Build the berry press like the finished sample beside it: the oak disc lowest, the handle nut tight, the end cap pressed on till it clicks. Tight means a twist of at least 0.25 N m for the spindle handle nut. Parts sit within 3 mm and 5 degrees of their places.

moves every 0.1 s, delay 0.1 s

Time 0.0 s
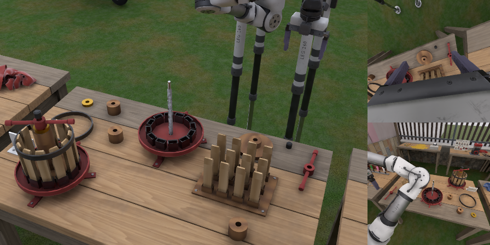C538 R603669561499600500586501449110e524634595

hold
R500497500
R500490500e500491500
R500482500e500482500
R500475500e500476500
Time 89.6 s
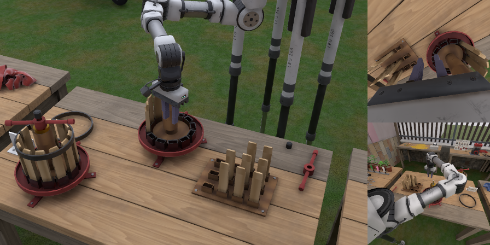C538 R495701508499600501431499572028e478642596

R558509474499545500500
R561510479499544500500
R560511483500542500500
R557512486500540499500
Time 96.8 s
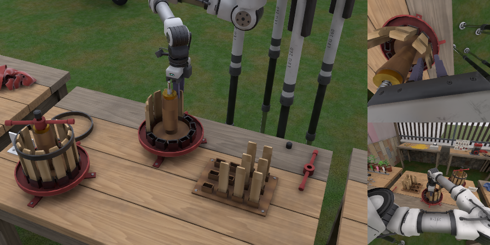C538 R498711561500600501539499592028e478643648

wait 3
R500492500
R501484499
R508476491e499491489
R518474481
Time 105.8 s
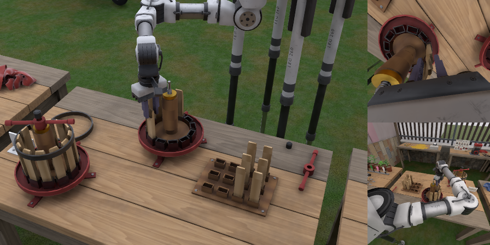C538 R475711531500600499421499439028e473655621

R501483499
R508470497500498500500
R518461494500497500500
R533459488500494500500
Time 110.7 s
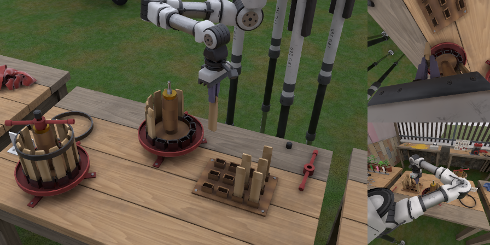C538 R525697535499600500433500426008e474647609

R457498545500512500500
R467505535500510500500
R482513519
R493514506501502500500
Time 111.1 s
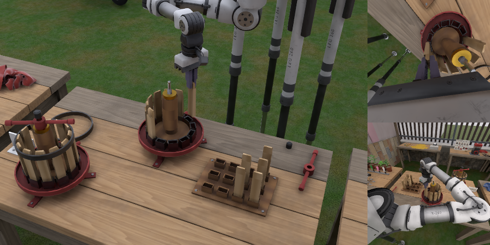C538 R508696553500600500421500438008e474648636

R498509501
R500502500
hold
hold
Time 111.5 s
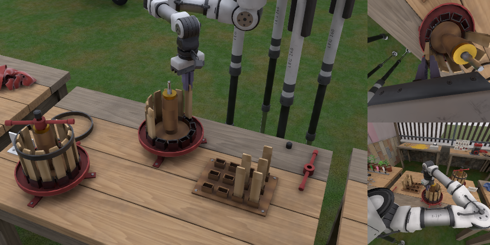C538 R506700555500600501420501440008e475650638

hold
R500503500
R500507501
R501511501
R501512500
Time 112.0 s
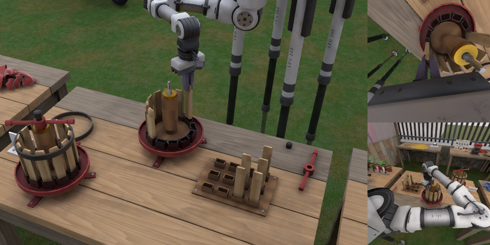C538 R506701555500600501420501440008e474651638

R500514499
R500516500
R500516500
R500513500
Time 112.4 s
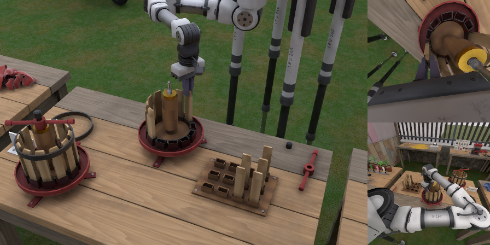C538 R506707555500600501420501440008e474654638

R500508500
hold
hold
hold
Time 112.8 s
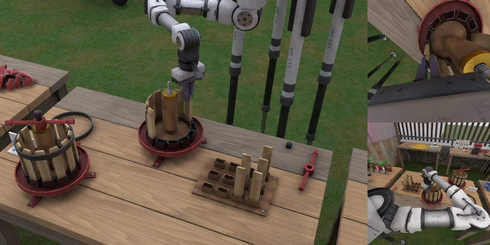C538 R506711555500600501420501440008e474655638

R500500500500500500520
hold
hold
hold
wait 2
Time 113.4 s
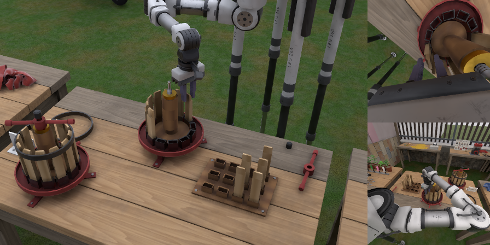C538 R506711555500600501420501440028e474655638

hold
hold
R500492500
R500483499500501500500
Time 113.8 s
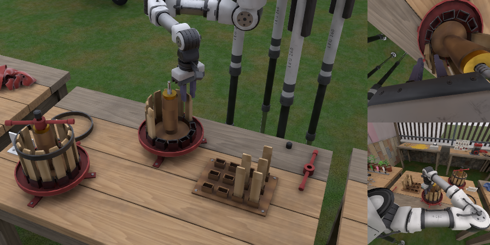C538 R506710555500600501420501440028e474655638

R504476493500507500500
R509476486500516500500
R517486474500528500500e496487467
R523498465500538500500e497489454
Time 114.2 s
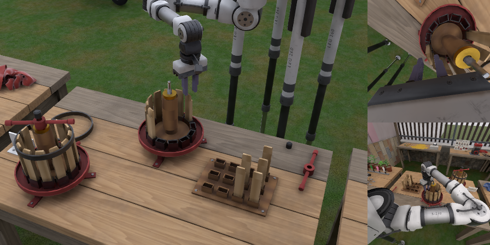C538 R509701551500600501412500453028e474650635

R527505459500544500500e499492446
R528505458500546500500e502492446
R528505458499546500500e506490447
R528505458499546500500e509489449
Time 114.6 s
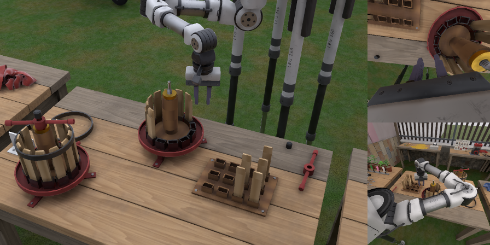C538 R520703534500600501401500512028e474646614

R528505458499546500500e512493449
R528505458500547500500
R527505458500547500500
R527504458499546500500
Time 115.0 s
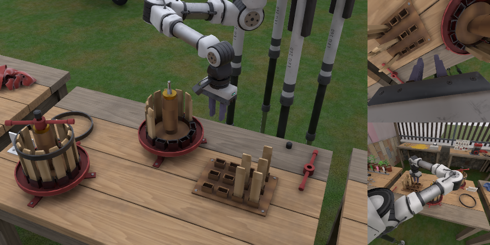C538 R531705517500600501429499571028e478643593

R528505458499546500500
R528505458499546500500
R527505458500546500500
R526505460500544500500
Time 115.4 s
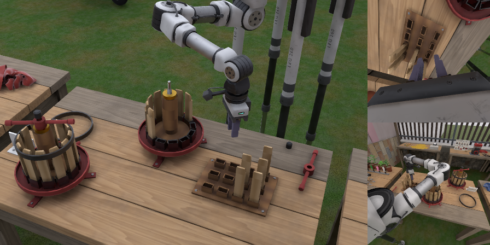C538 R543707500500600501487499599028e488641574

R522509466499538500500
R517514474499530500500
R510521485499518500500
R505526493500508500500
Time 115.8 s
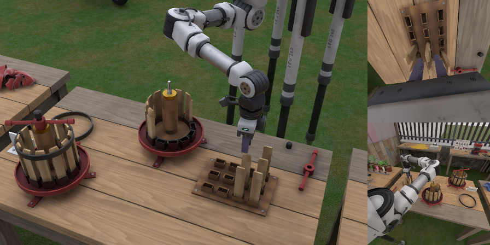C538 R551712487500600501536500593028e498642560

R501525499
R500519500
R500511500
R500504500
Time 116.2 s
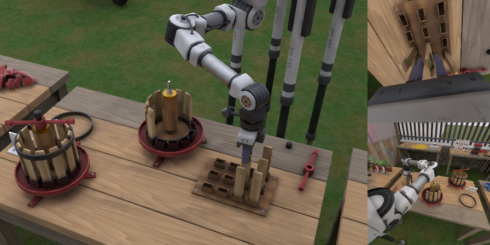C538 R552721486500600501539499592028e500646558

hold
hold
hold
R500500500500500500472
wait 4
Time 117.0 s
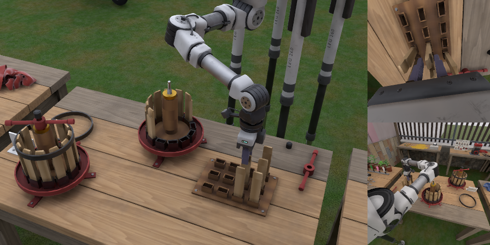C538 R552721486500600501539500592028e500647558

hold
hold
hold
R500499500
R500492500e499500501
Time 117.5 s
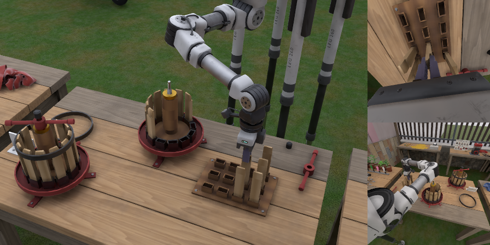C538 R552721486500600501539499592008e500647558

R500483500
R500474500
R499468501500499500500
R496465503500494500500
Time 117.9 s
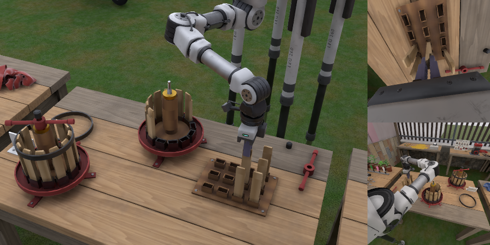C538 R552713486500600500539500592008e499645558

R489466506500486500500
R479476512500472500500
R469488517500460500500
R464495520500454500500
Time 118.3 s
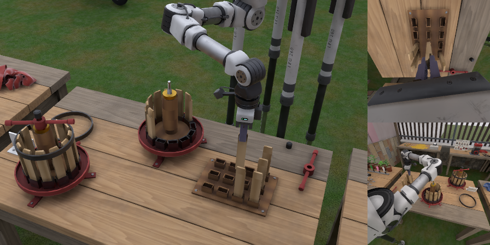C538 R546702489500600500511500599008e497639563

R462496521500452500500
R463495521500451500500
R462495521500451501500
R463496521500451501500
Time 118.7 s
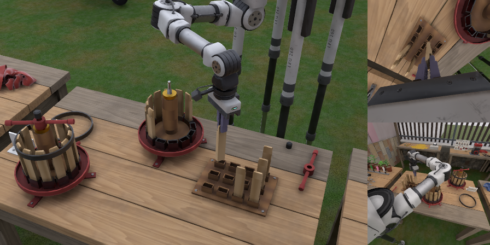C538 R530700498500600500446500584008e487640575

R463496521501451500500e484510529
R463495521501450500500
R462495520500450500500
R463495520500451501500
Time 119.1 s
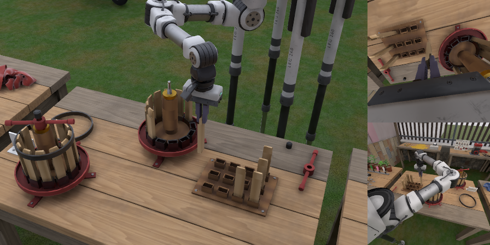C538 R515698506500600501405500530008e480644588

R463495521500451501500
R463495521500451500500
R463495521500451500500
R463496521500451500500
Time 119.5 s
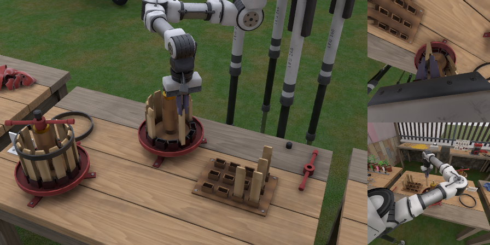C538 R500696515500600500408500462008e476646600

R464496520500452501500
R468499517500457500500
R474504514501465500500
R484511509501478500500
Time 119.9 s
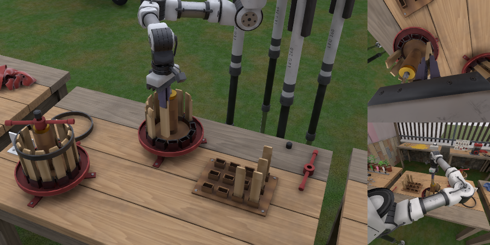C538 R486695522500600500448500414008e474648610

R492516504500490501500
R498512501
R500505500500499500500
hold
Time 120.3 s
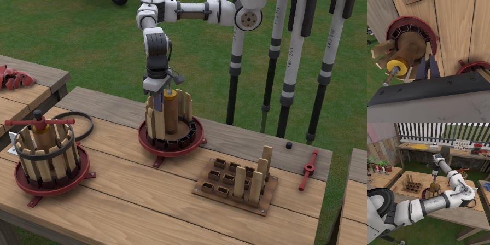C538 R482700524500600500461500408008e473651613

hold
hold
R501503500
R501507501
R501510501
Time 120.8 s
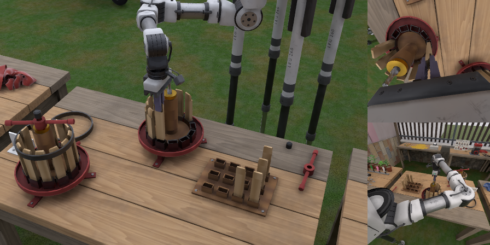C538 R483700524500600501461501408008e473651613

R500512500e499511503
R500514500
R500517500
R500517500
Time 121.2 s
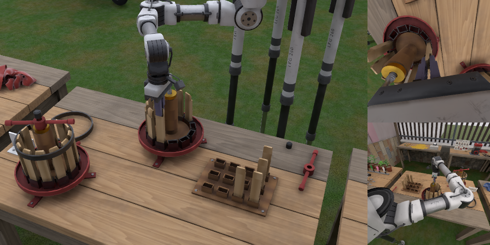C538 R483706524500600500461500408008e473655614

R500513500
R500507500
hold
hold
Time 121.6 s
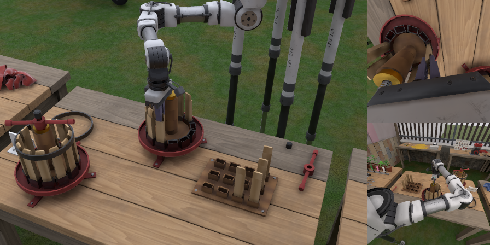C538 R483710524500600500461500408008e473657614

hold
R500500500499500500520
hold
hold
hold
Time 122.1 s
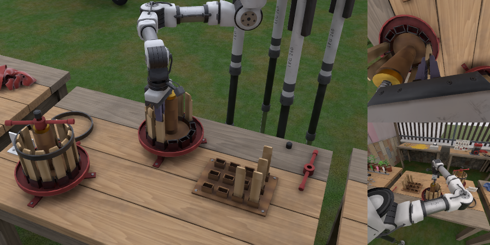C538 R483710524500600500461500408008e473658614

hold
hold
hold
hold
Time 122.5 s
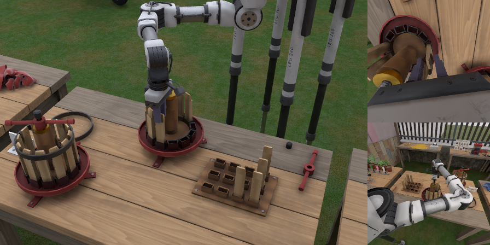C538 R483710524500600500461500408028e473658614

hold
hold
hold
R500493500
R502485499
